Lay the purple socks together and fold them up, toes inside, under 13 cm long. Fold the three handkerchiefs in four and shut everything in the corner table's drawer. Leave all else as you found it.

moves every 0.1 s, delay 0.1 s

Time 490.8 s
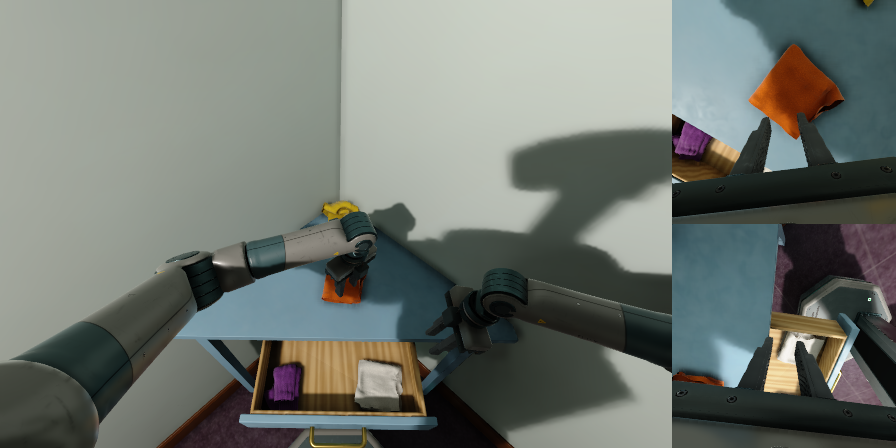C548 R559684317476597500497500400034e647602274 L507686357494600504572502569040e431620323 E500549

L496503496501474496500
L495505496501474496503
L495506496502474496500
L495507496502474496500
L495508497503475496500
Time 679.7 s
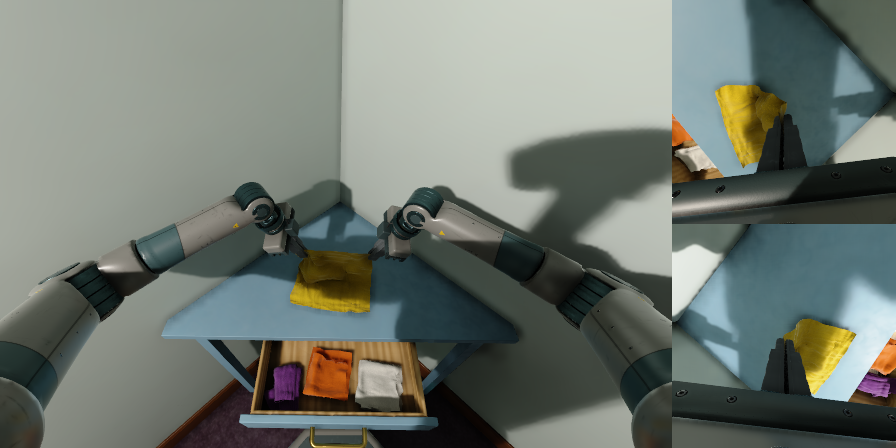C548 R526673373471593521492520402001e614616306 L477673377532593516508480598002e388613312 E500549

R495508472505504500500 L497509480505505499500
R496510473505504499500 L496510481505504500500
R496513475505504499500 L497513481504504500500
R496515475505504499500 L497515481504504500500
R497517476504503500500 L497517481504504499500
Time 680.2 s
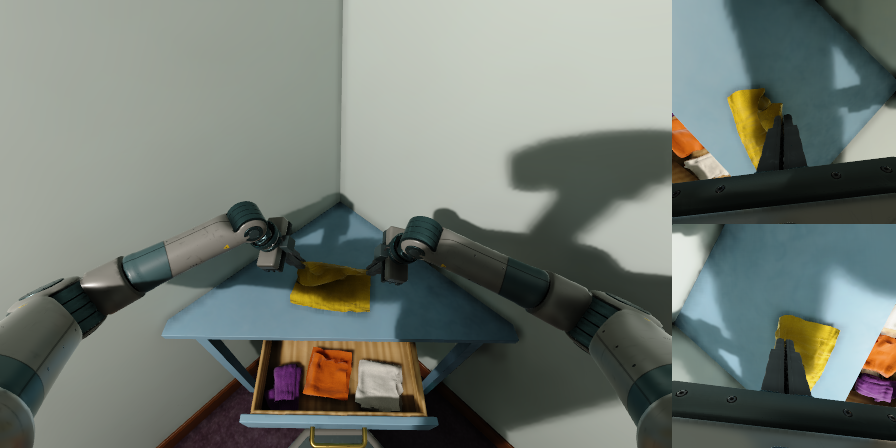C548 R524677363473592530487527405001e615621298 L476677370534592521513474596002e383616306 E500549

R497517478504502500500 L497517482504503499500
R498518480504502499500 L498518483505502499500
R498518483505501499500 L498518484505501499500
R498518485505501499500 L498518486505500499500
R498518486505500499500 L498517487505500499500
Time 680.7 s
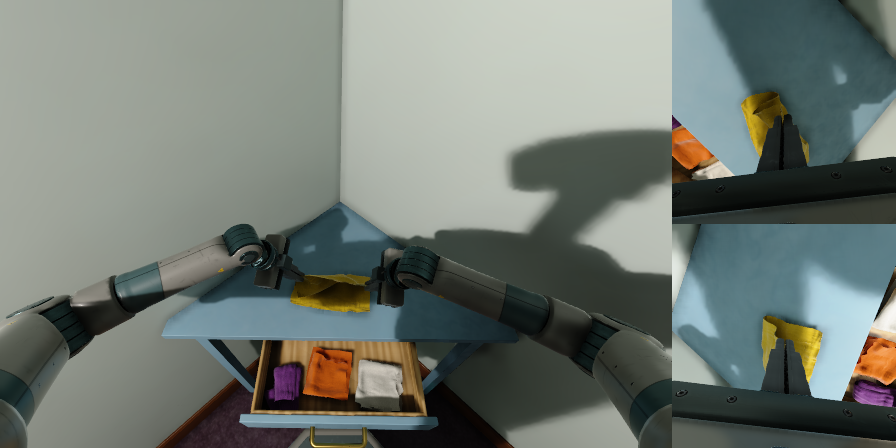C548 R523684355475590535484532407001e615627291 L475684363536590525516468593002e380620299 E500549

R498515489505500499500 L498515489504500499500
R499512492 L499511492504500499500
R499506495503500500500 L499507494
R500503497
hold
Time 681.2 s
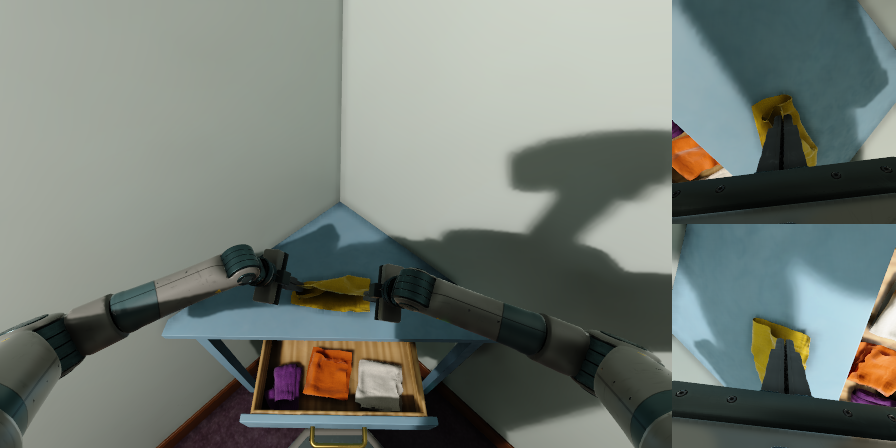C548 R522689352476588540484537409001e615630287 L474689360537588530516463592002e378622294 E500549

hold
hold
hold
R500495500499500500500 L500494500
R500490501 L500489501499499501500
R500482504497499500500 L500480503498499501500
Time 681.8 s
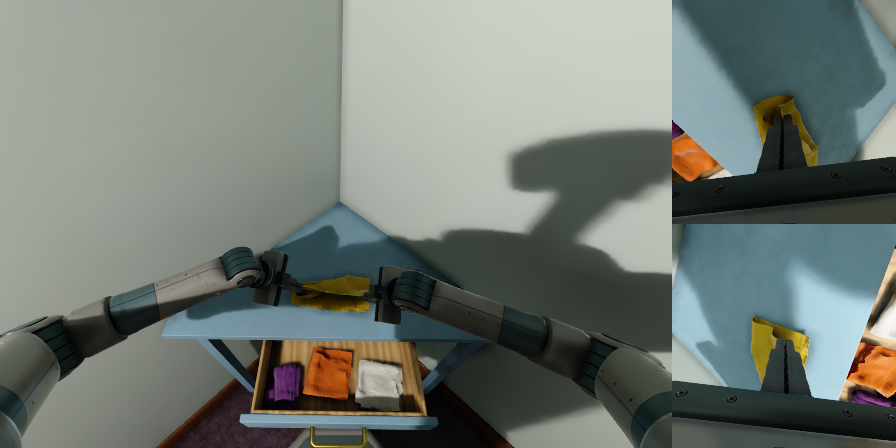C548 R522688352475588540484537408001e615629287 L474688360537588530515463592002e378622294 E500549

R501475506497498500500 L501473504496499501500
R501469508495498501500 L501465505495499501500
R501466508495498501500 L501461505495498501500
R501465508494498501500 L501460504495498501500
R501467507495498501500 L500463504495498501500
